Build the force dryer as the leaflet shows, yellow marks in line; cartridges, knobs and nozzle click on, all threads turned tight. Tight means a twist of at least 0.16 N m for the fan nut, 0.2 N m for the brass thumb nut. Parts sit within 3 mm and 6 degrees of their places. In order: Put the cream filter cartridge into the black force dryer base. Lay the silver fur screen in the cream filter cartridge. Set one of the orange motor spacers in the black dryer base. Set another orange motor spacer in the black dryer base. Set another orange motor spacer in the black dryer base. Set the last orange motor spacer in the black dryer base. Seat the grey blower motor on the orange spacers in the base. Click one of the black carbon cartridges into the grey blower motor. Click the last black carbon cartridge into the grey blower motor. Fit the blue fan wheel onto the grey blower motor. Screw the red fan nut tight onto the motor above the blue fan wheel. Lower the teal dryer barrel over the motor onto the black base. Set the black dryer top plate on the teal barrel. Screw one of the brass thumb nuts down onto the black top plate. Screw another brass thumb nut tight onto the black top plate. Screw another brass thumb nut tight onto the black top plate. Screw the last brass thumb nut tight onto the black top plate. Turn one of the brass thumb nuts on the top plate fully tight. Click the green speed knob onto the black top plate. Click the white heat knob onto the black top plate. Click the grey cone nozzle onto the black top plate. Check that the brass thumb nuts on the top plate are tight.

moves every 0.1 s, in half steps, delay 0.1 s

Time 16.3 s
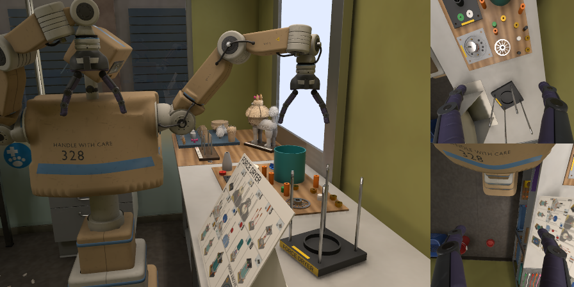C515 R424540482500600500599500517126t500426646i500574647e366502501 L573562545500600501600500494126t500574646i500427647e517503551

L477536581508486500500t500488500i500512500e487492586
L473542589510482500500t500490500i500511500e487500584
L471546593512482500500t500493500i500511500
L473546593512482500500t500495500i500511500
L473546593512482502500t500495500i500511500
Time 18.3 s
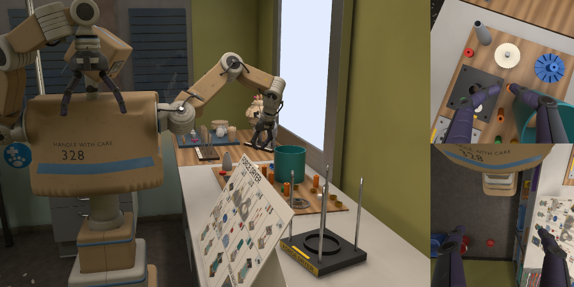C515 R424540483500600500599500517126t500426646i500574647e367503500 L547613641479593530583501556015t500520644i500488644e515524601

L477548591510484506500
L481550583510484504500
L486552556508490502500
L495548526504496502500
L498530510
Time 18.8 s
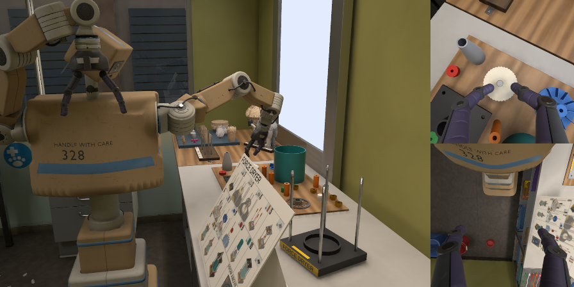C515 R424540483500600500599500517126t500426646i500574647e366502500 L543627659471590533576501565030t500524646i500477647e522541604

hold
hold
hold
hold
hold
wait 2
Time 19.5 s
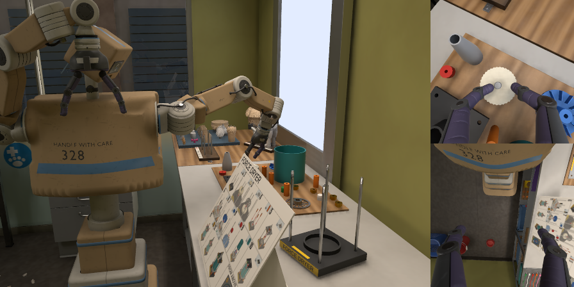C515 R424540483500600500599500517126t500426646i500574647e366502500 L543628659471590533576500565030t500524646i500477647e523542604

L496498498
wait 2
L498496500
hold
L496500500t500499500i500501500
L488512496t500494498i500509497
L482526495t500499500i500501500
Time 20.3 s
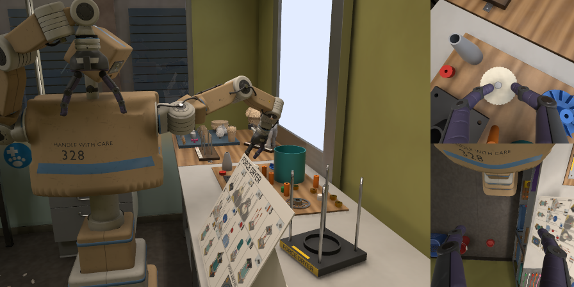C515 R424540483500600500599500517126t500426646i500574647e366502500 L543629659471590533576500565027t500522646i500479646e522542604

L486534494t500492498i500512497
L494532498t500502501i500498501
L498522498t500501501i500498501
Lt500503501
hold
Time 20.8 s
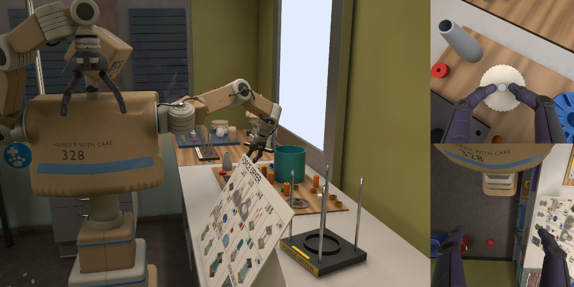C515 R424540482500600500599500517126t500426646i500574647e367502500 L541636658471590533576500565021t500519645i500481646e522545606

Lt500497501i500503501
L498500500
Lt500496500i500504500
Lt500495500i500505500
Lt500495500i500505500
Lt500495500i500505500
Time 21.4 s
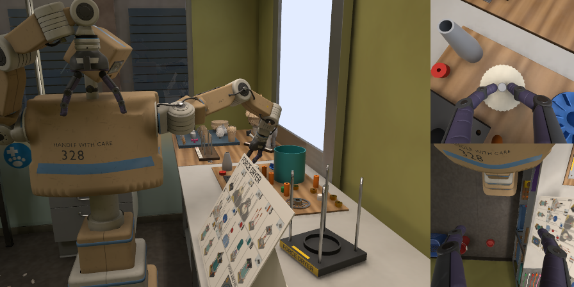C515 R424540483500600500599500517126t500426646i500574647e367503500 L541635658471590534576500565014t500516646i500485647e522545606

Lt500497499i500505498
Lt500489495i500517492
Lt500481490i500527485
Lt500479489i500530483
hold
Li500530484
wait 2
L498480500e498500502
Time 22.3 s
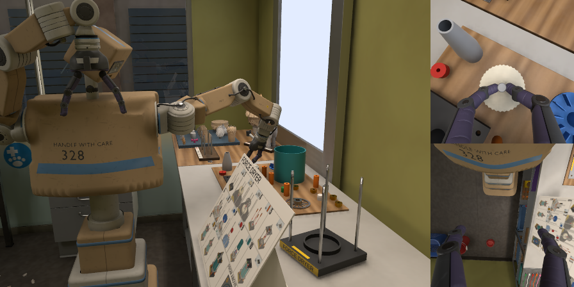C515 R424540483500600500599500517126t500426646i500574647e367503500 L541636658471590534576500565009t500513645i500487646e521545606

L498464500e496488500
L496468500t500483492i500527486e498486498
Lt500489495i500518492e502494496
L496494500t500488495i500520491
L498496500t500492497i500514495
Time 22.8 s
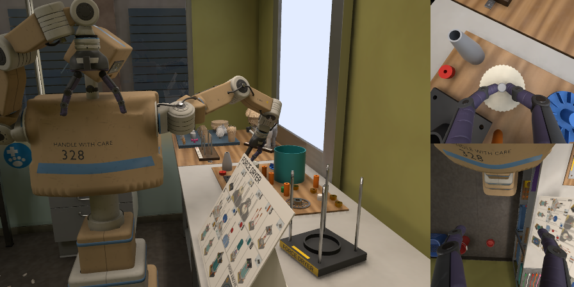C515 R424540483500600500599500516126t500426646i500574647e366502500 L541631658471590533576500565010t500513645i500487646e520543606

hold
R498490502e506498500 L498490500e504492496
R496474502e506482502 L496474500t500491496i500514494e506474494
R496458502e506468502 L496458500e506456494
R496448502e506460504 L496446500e506446492
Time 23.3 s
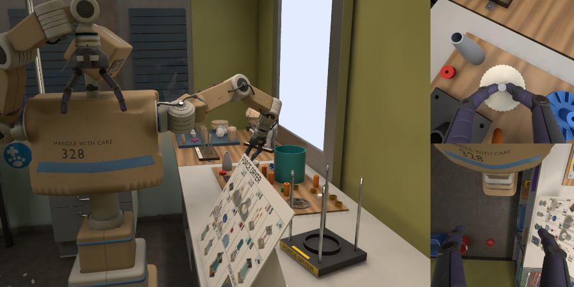C515 R424536483500600500599500517126t500426646i500574647e367498500 L541628658471590533576500565010t500514646i500487646e521537605

R498448500e506460506 L498446500e506446492
R498452500e506460504 L498452498e506452494
R496456500e504458504 L498456498e506456496
R496456502e502456506 L498452500e506452496
R496456500e504458506 L496452500e506454494
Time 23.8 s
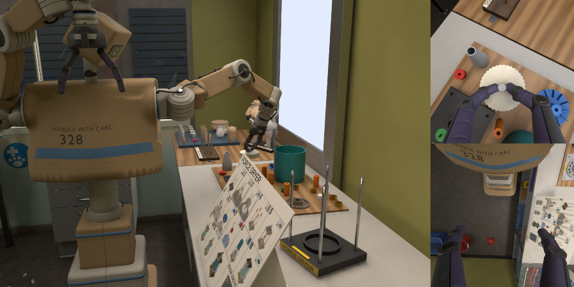C515 R424524483500600500599500517126t500426646i500574647e367487502 L541615658471590533576500565010t500514646i500487646e522523604

R496458500e504460504 L496454500e508454494
R496468500e504460502 L498466500e508464494
R498482500e502470502 L498480500e510478496
Le506492496
hold
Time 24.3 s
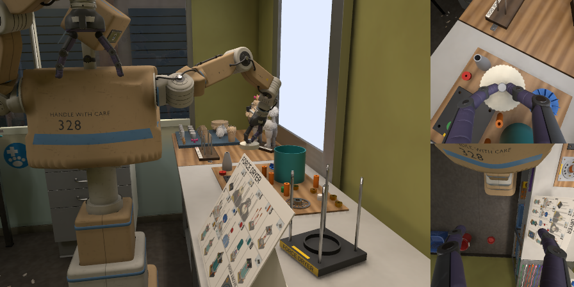C515 R424516483500600500599500517126t500426646i500574647e366478502 L541607658471590533576500565010t500514646i500487646e523514603

hold
hold
L509482474500514500500
L522470447500528500500
L534462425500540500500
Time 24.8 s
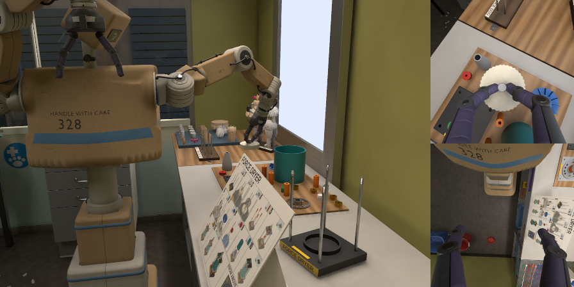C515 R424516483500600500599500517126t500426646i500574647e366478502 L543605655473590535580500560010t500514646i500487646e522509601

L539458413498546500500
R496498500 L541456411498548500500t500490496i500516493
L541454409498550500500t500487495i500519492
L541456411500550500500t500485494i500522490
L541456411500550500500t500483492i500524487
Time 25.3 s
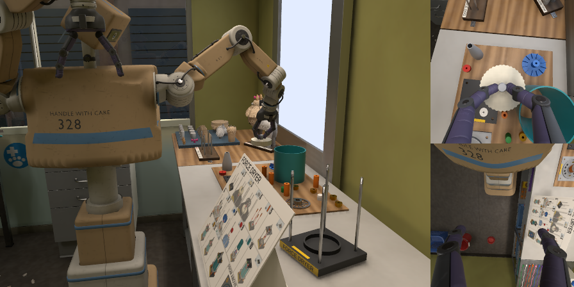C515 R424516482500600500599500517126t500426646i500574647e366478502 L554595632490590543598500522010t500514646i500487646e520493589

L541456411498550500500t500481491i500527485
L541456411498550500500t500480490i500530484
L541454413498550500500
L541456413498550500500
L539458415498548500500
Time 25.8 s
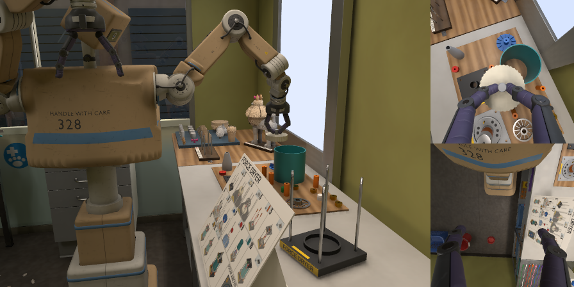C515 R424516482500600500599500517126t500426646i500574647e366478502 L566584609510590543597501476009t500513646i500487646e516483579

L539458413498550500500e487482478
L537458409498552498500e490492502
L533460409500552498500e495500516
L529462407500554500500t500482491i500526486e498504514
L523468405498556500500t500485493i500522489e504508512
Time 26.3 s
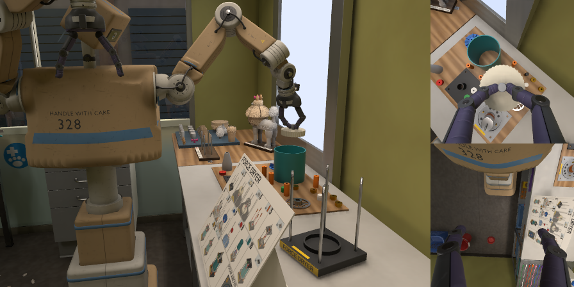C515 R424516482500600500599500517126t500426646i500574647e366478502 L577574584529590534575501434009t500513646i500487646e513480578

L519472403498556500500t500483492i500525487e511516518
L515474399498558500500t500481490i500528485e519526521
L509480398500558500500t500482491i500526486e527534521
L505482396500560498500t500488495i500517492e533540519
L501486396498562500500t500491496i500514494e532534509
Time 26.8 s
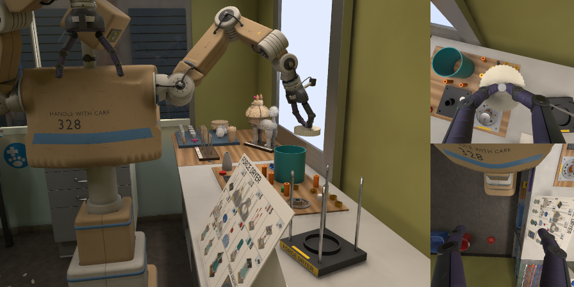C515 R424516482500600500599500517126t500426646i500574647e366478502 L582568557541590515533501405009t500513645i500487646e518486583

L497488396498560500500t500489496i500517493e526520493
L491492396498560500500t500490496i500516493
L485496396500560500500t500491496i500514494
L485498398498560500500t500490496i500515494
L485498396498562500500t500487495i500519492
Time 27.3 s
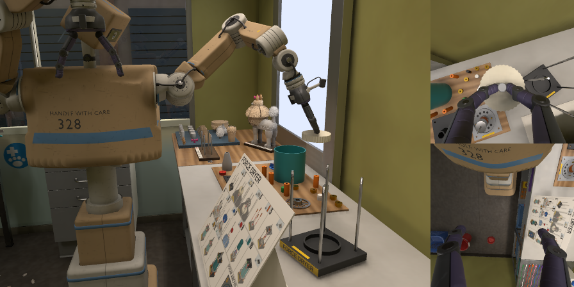C515 R424516482500600500599500516126t500426646i500574647e366478502 L581567528543590492479501402010t500514646i500487646e523489579

L485496394498562500500t500485493i500522490
L485498394498560500500t500483492i500524488
L485498398498558500500t500481491i500527486
L485498398498560500500t500480490i500530484
L485500400498560500500
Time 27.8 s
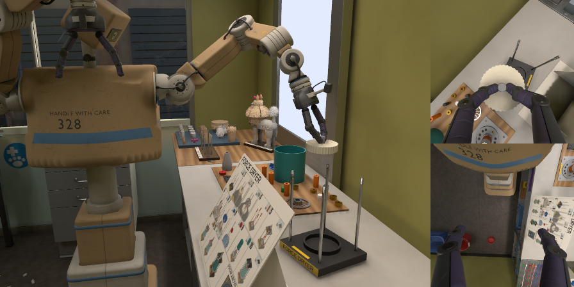C515 R424516482500600500599500517126t500426646i500574647e366478502 L577567500531590470431500428009t500513646i500487646e529492567

L487506406498556500500e514510434
L490522432498540500500
L493534466498520498500
L496524490498508500500
L498508500498502500500t500482491i500526486
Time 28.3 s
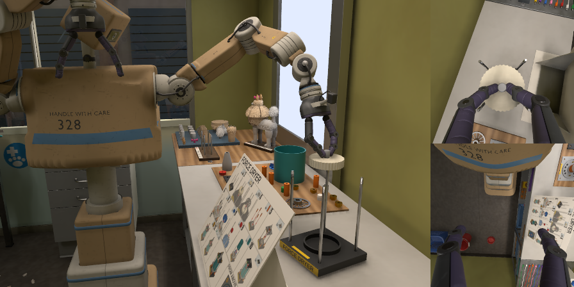C515 R424516482500600500599500517126t500426646i500574647e366478503 L575573482519590461410500457009t500513646i500487646e532495556

Lt500489495i500517492
Lt500491496i500514494
hold
hold
L498496504
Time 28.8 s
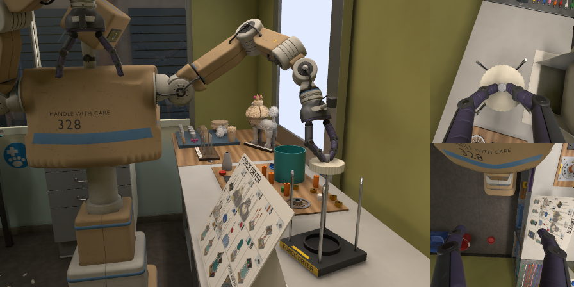C515 R424516482500600500599500517126t500426646i500574647e366478502 L575574481519590460410500457010t500514646i500487646e532495556

hold
L496494504
hold
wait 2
L498532502
L498570502
